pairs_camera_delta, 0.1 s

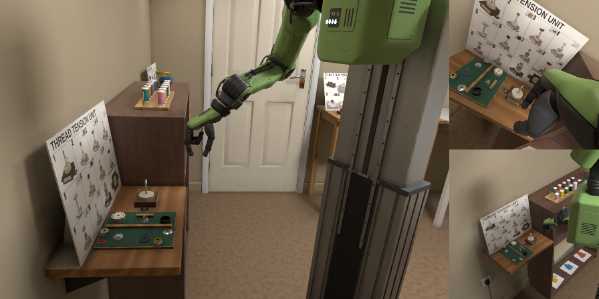R -80 8 989, -6 97 25, -100 -4 -8, 14, tips 15 26 124, 15 67 126, 6 44 74, -10 40 66. Base. Camera 516, 4 -94 -34

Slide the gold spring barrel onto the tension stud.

position x=+0 y=+0 z=+0 grip=+1 thumb thumb_x=+0 thumb_y=+0 thumb_z=+0 index index_x=+0 index_y=+1 index_z=+0 middle middle_x=+0 middle_y=+0 middle_z=+0 ring ring_x=+0 ring_y=+0 ring_z=-1 | base forward=+0 left=+0 turn_left=+5.8
